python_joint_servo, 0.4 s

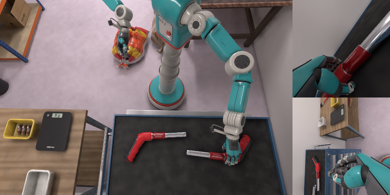R joints 108 53 -104 141 -142 46 32, 330 -4 1100, 42 91 0, 48 -22 -85, 12, tips 9 20 82, 16 38 82, 4 44 82, -7 28 37, -14 28 34. L joints 32 85 -46 56 57 -19 45, 318 577 978, 26 27 -93, -65 -66 -38, 42, tips 10 -7 82, 14 -58 83, 3 -59 83, -9 -59 80, -18 -59 72. Torso joints 405. Camera 516 388 1685, -18 -28 -94, -73 68 -6
right.servo_j([1.882, 0.926, -1.822, 2.453, -2.477, 0.799, 0.565])
right.gripper.move(0.012)
right.move_thumb(0.009, 0.020, 0.082)
right.move_index(0.016, 0.038, 0.082)
right.move_middle(0.004, 0.044, 0.082)
right.move_ring(-0.007, 0.028, 0.037)
right.move_little(-0.014, 0.028, 0.034)
left.servo_j([0.561, 1.486, -0.795, 0.977, 0.987, -0.330, 0.786])
left.gripper.move(0.042)
left.move_thumb(0.010, -0.007, 0.082)
left.move_index(0.014, -0.058, 0.083)
left.move_middle(0.003, -0.059, 0.083)
left.move_ring(-0.009, -0.059, 0.080)
left.move_little(-0.018, -0.059, 0.072)
torso.move(0.405)

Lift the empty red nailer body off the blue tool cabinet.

right.servo_j([1.882, 0.924, -1.822, 2.451, -2.477, 0.798, 0.566])
right.gripper.move(0.000)
right.move_thumb(0.010, 0.032, 0.078)
right.move_index(0.015, 0.035, 0.081)
right.move_middle(0.004, 0.035, 0.078)
left.servo_j([0.422, 1.663, -0.891, 1.232, 0.618, -0.303, 1.400])
left.gripper.move(0.049)
left.move_thumb(0.009, 0.002, 0.082)
left.move_middle(0.002, -0.058, 0.083)
left.move_ring(-0.008, -0.059, 0.080)
left.move_little(-0.018, -0.060, 0.071)
